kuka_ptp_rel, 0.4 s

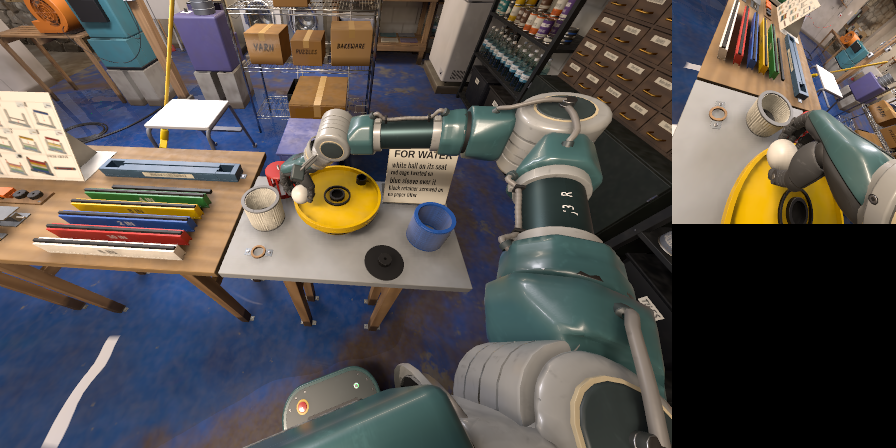R joints 99 46 -105 105 79 -45 23, 563 -64 167, 0 0 -100, 75 66 0, 46, tips 15 15 124, 21 75 126, 4 76 125, -12 70 122, -27 71 109. Torso joints 645. Base. Camera 125 -26 599, 58 -18 -80, -31 -95 0

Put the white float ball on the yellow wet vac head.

PTP_REL {A1 -0.70, A2 8.73, A3 0.55, A4 -3.52, A5 2.12, A6 -0.34, A7 -5.19}
GRIP(31.2)
